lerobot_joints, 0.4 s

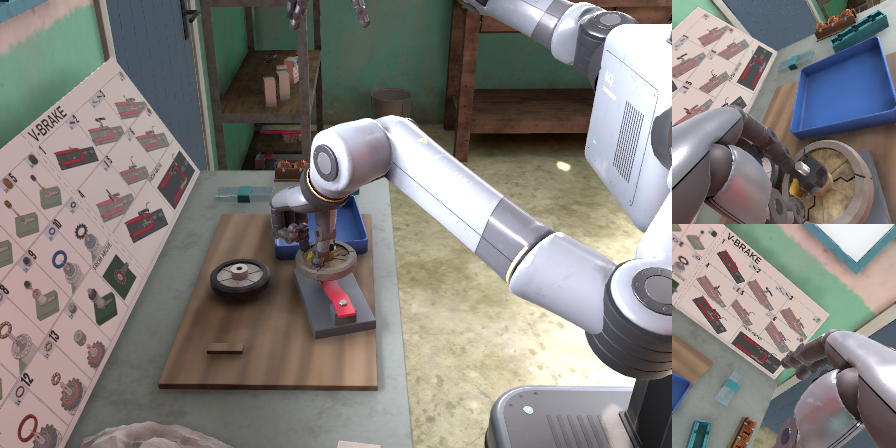R joints 84 71 -39 90 -103 96 -146, 575 -193 332, 0 0 -100, 100 0 0, 96, tips 17 -13 122, 29 106 123, 6 107 125, -18 107 121. L joints 44 63 -33 112 79 -66 0, 595 160 88, 3 -3 -100, -65 76 -4, 12, tips 17 -26 124, 25 -67 125, 6 -44 75, -13 -40 67. Torso joints 470. Camera 522 952 581, 4 -87 -49, -100 -3 -1
{"right_j1.pos": 83.5, "right_j2.pos": 70.7, "right_j3.pos": -38.9, "right_j4.pos": 89.6, "right_j5.pos": -102.7, "right_j6.pos": 95.9, "right_j7.pos": -145.5, "right_grip.pos": 100, "right_thumb_x.pos": 16.8, "right_thumb_y.pos": -12.7, "right_thumb_z.pos": 121.9, "right_index_x.pos": 29.1, "right_index_y.pos": 106.0, "right_index_z.pos": 123.5, "right_middle_x.pos": 5.6, "right_middle_y.pos": 107.0, "right_middle_z.pos": 124.6, "right_ring_x.pos": -18.0, "right_ring_y.pos": 106.8, "right_ring_z.pos": 121.1, "left_j1.pos": 43.9, "left_j2.pos": 62.6, "left_j3.pos": -33.0, "left_j4.pos": 112.0, "left_j5.pos": 78.6, "left_j6.pos": -66.0, "left_j7.pos": -0.2, "left_grip.pos": 13, "left_thumb_x.pos": 16.5, "left_thumb_y.pos": -26.2, "left_thumb_z.pos": 123.7, "left_index_x.pos": 25.3, "left_index_y.pos": -66.7, "left_index_z.pos": 125.4, "left_middle_x.pos": 5.6, "left_middle_y.pos": -43.7, "left_middle_z.pos": 74.8, "left_ring_x.pos": -13.1, "left_ring_y.pos": -40.2, "left_ring_z.pos": 67.2, "t1.pos": 470.0}

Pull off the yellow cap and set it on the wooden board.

{"right_j1.pos": 83.6, "right_j2.pos": 70.6, "right_j3.pos": -38.9, "right_j4.pos": 89.4, "right_j5.pos": -102.7, "right_j6.pos": 95.9, "right_j7.pos": -145.6, "right_grip.pos": 100, "right_thumb_x.pos": 16.8, "right_thumb_y.pos": -12.7, "right_thumb_z.pos": 121.9, "right_index_x.pos": 29.1, "right_index_y.pos": 105.9, "right_index_z.pos": 123.5, "right_middle_x.pos": 5.6, "right_middle_y.pos": 107.0, "right_middle_z.pos": 124.6, "right_ring_x.pos": -18.0, "right_ring_y.pos": 106.8, "right_ring_z.pos": 121.1, "left_j1.pos": 43.9, "left_j2.pos": 62.4, "left_j3.pos": -33.3, "left_j4.pos": 111.9, "left_j5.pos": 78.4, "left_j6.pos": -65.9, "left_j7.pos": -0.1, "left_grip.pos": 4, "left_thumb_x.pos": 16.5, "left_thumb_y.pos": -31.3, "left_thumb_z.pos": 123.7, "left_index_x.pos": 24.3, "left_index_y.pos": -59.7, "left_index_z.pos": 125.4, "left_middle_x.pos": 5.6, "left_middle_y.pos": -43.7, "left_middle_z.pos": 74.9, "left_ring_x.pos": -13.1, "left_ring_y.pos": -40.2, "left_ring_z.pos": 67.3, "t1.pos": 469.8}
